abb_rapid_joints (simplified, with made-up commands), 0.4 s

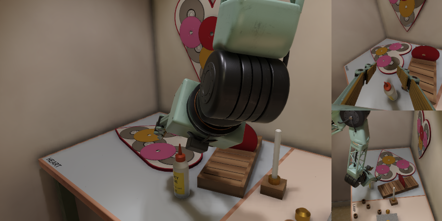R joints 21 53 140 -72 -59 12, 628 63 138, 43 70 -56, 63 -68 -37, 80. Torso joints 230. Camera 192 -330 411, 67 67 -32, 69 -72 -6
MoveAbsJ [21.2,52.6,140.1,-71.6,-59.1,11.7], v10, fine, tool0;
g_MoveTo 80.1;
Set_torso [229.7];

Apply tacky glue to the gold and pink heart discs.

MoveAbsJ [33.0,60.4,142.8,-77.6,-69.4,-13.4], v200, fine, tool0;
